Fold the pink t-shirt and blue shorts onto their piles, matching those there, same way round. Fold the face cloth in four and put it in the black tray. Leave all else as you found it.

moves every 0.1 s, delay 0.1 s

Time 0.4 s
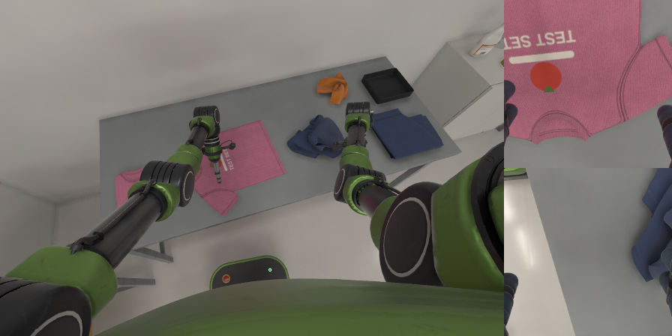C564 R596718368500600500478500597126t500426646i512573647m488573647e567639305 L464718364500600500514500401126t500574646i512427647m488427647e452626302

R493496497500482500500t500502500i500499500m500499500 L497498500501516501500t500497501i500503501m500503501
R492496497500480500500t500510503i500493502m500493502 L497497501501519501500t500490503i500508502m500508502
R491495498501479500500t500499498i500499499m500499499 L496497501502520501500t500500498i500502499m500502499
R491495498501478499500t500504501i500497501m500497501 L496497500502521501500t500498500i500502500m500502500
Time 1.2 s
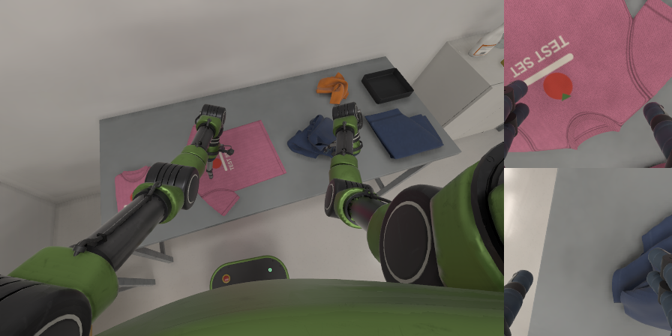C564 R591716367500600500434500575112t500436648i512565649m488565649e561644296 L462717365499600503468503405111t500564648i512436649m488436649e455627301

R490494498500479500500t500499498i500500498m500500498 L496496500501521501500t500501498i500500498m500500498
R490494498500479500500t500500498i500500498m500500498 L496495499501521502500
R490493498501479500500t500503499i500497499m500497499 L496495498501521502500t500498499i500502499m500502499
R490494497500479500500t500507501i500495501m500495501 L496495498501521502500t500498500i500501500m500501500
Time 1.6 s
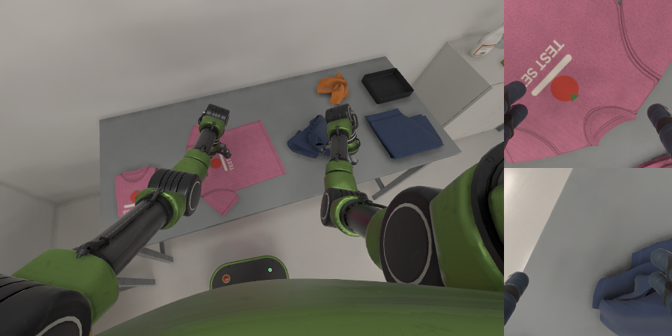C564 R588714367500600500419500558111t500436646i512564647m488564647e559646293 L461716366499600504448503415111t500565646i512436647m488436647e455629299

R489493497500479500500t500516502i500488502m500488502 L496496498500521501500t500489502i500508502m500508502
R488494497500480500500t500504501i500497501m500497501 L496496498500521501500t500498500i500502500m500502500
R489493497501480500500t500508500i500493500m500493500 L496496498500521501500t500491501i500507501m500507501
R488494497501480500500t500495499i500501499m500501499 L496494498500521501500t500501499i500500499m500500499
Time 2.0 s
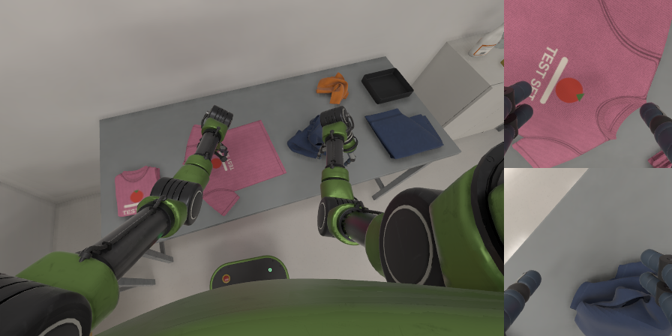C564 R585712366500600500407500537093t500446647i512556648m488556648e557648288 L460715366499600505428502430100t500558647i512441648m488441648e456633295

R488493497501480500500t500501499i500500499m500500499 L496494497500521501500t500499499i500502499m500502499
R488493497500481499500t500497499i500502499m500502499 L496494497500521501500t500502499i500498499m500498499
R488492497500481499500t500500499i500500499m500500499 L496494497500521502500t500491500i500506500m500506500
R488492497500481500500t500508500i500493500m500493500 L496493498500521502500t500498500i500503500m500503500
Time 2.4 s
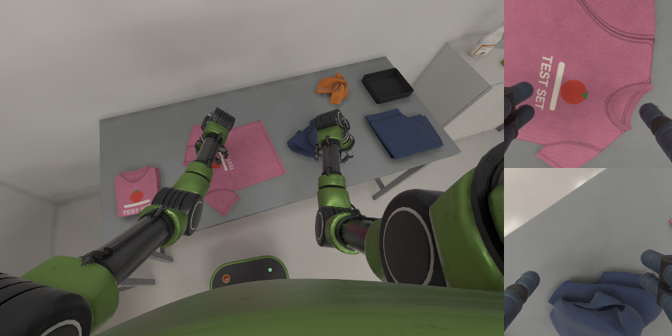C564 R581710366500600500401500514093t500446646i512556647m488556647e555650282 L459713365499600505413501451097t500557646i512443647m488443647e456637290

R488492497500480500500t500501500i500499500m500499500 L496493497500522501500t500498500i500504500m500504500
R488493497500481500500t500510500i500492501m500492501 L496493497500522501500t500497500i500503500m500503500
R487492497500481500500t500499500i500498500m500498500 L495492496500521501500t500488499i500509500m500509500
R487492496501481500500t500504500i500496500m500496500 L495492497500521501500t500499500i500502500m500502500
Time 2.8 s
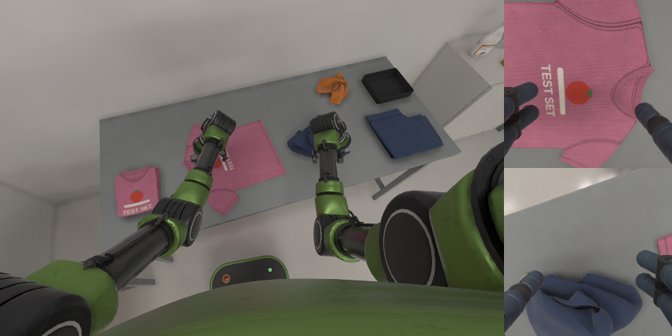C564 R577708365500600500400500490081t500452646i512550647m488550647e554651277 L458711365499600505403500475086t500551646i512448647m488448647e455640284

R487491496501481500500t500498499 L495491497500521501500t500491499i500509500m500509500
R487491496500481500500t500505500i500498500m500498500 L496491496500522501500t500501500i500500499m500500499
R487491497500481500500t500501500i500498500m500498500 L496491496500522501500t500498500i500501500m500501500
R487491497500481500500t500506500i500496500m500496500 L496491496500522501500t500501500i500501500m500501500
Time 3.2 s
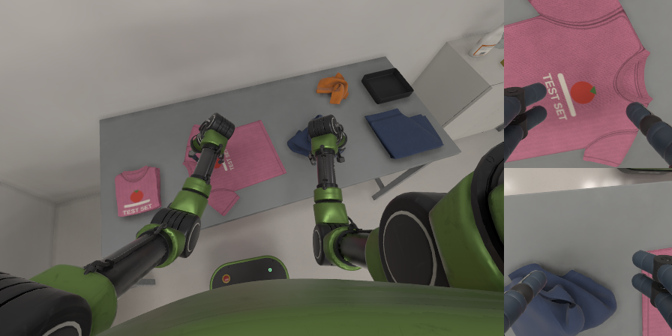C564 R572705364500600500406500465076t500454646i512548647m488548647e553653272 L456708364499600504400499504075t500545646i512453647m488453647e454644277

R487491497500482500500t500501500 L496490497500521501500
R486491496500482500500t500505500i500497500m500497500 L496490496500521501500i500501500m500501500
R486491497500482500500t500511498i500492499m500492499 L495490496500522501500t500498500i500502500m500502500
R486491496500482500500t500503500i500498500m500498500 L495489496499522501500t500490499i500507500m500507500
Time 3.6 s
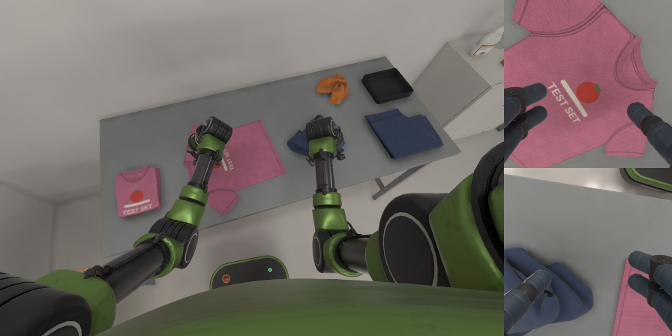C564 R568702363501600500416500445065t500460645i512543647m488543647e552653267 L455704363499600504404498529073t500545646i512455647m488455647e452647271

R486490496500482501500t500507499i500493499m500493499 L495489496499522501500t500498500i500501500m500501500
R485489496501482501500t500497501i500498500m500498500 L496488496500522501500t500489498i500509499m500509499
R485490496500482500500 L495489495500522501500t500501500i500503500m500503500
R485490496500482500500t500498500i500498500m500498500 L496488495500522500500t500495500i500504500m500504500
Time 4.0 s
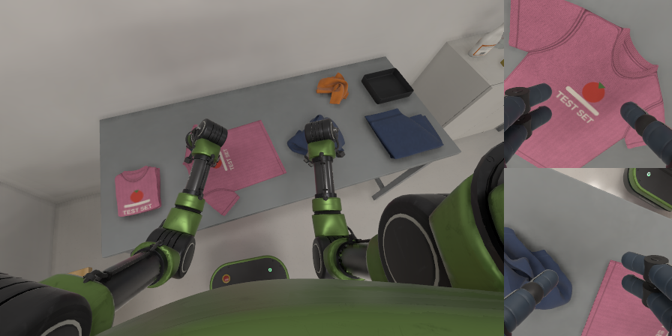C564 R563699363500600500428500431059t500463645i512538646m488538646e552653265 L454701362499600504414497551058t500537645i512461646m488461646e451648268

R485489496500483500500 L495488495499522500500t500502501
R485489496500483500500t500501500i500499500m500499500 L496487495499522500500t500499500
R485489496501483500500t500503500i500498500m500498500 L495487494499522500500t500498500i500502500m500502500
R485489496500483501500t500509499i500493500m500493500 L495487494499522500500t500493499i500505499m500505499
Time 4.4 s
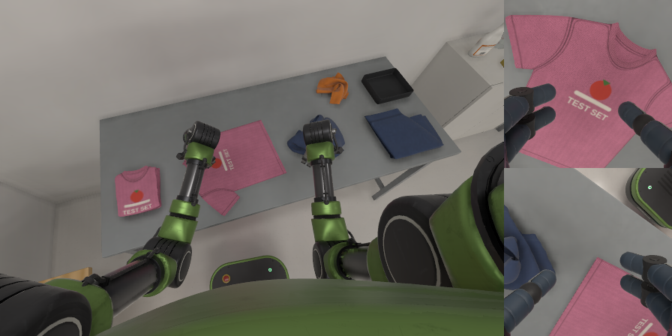C564 R558696362501600500444500417058t500462645i512537646m488537646e552654262 L453697361499600503430498572057t500536645i512463647m488463647e449650263

R485489496500483501500t500502500i500499500m500499500 L495486494499522500500t500498500i500501500m500501500
R484489496500484500500t500510498i500492499m500492499 L496486494499522500500t500492498i500507499m500507499
R485489496500485500500t500500501i500498500m500498500 L496486494499521500500t500500501i500503501m500503501
R485490496500486500500t500505500i500496500m500496500 L496487494499520500500t500496500i500504500m500504500
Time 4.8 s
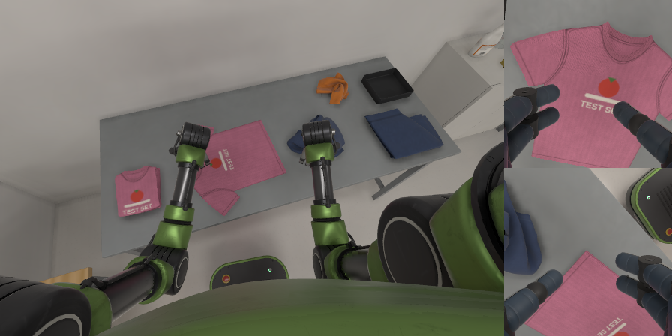C564 R553692361501600500462500408044t500470644i512531646m488531646e552654260 L451693359500600501452499587045t500530644i512468646m488468646e447651259

R488491497500488501500t500498501i500500501m500500501 L496490494499517500500t500492499i500506499m500506499
R490493497500490500500 L497492495499513500500t500501500i500501500m500501500
R494494498500494500500 L499494497500509499500t500504501
hold
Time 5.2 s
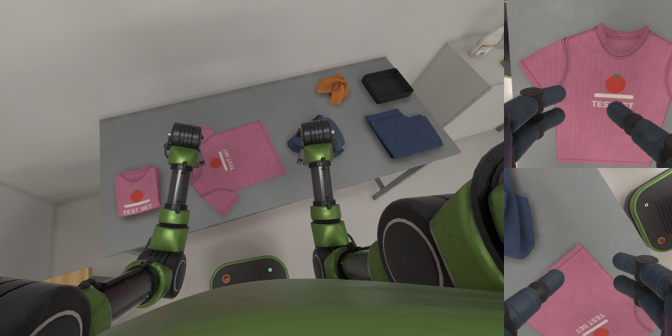C564 R549689360500600500475500403044t500469645i512531647m488531647e552654259 L450689358500600500469500595039t500527645i512471646m488471646e446652257

hold
L499499499500500500500
Li500499500m500499500
hold
L500499499
hold
R500499498 L500499498
L500499498
hold
R499499498 L500499498
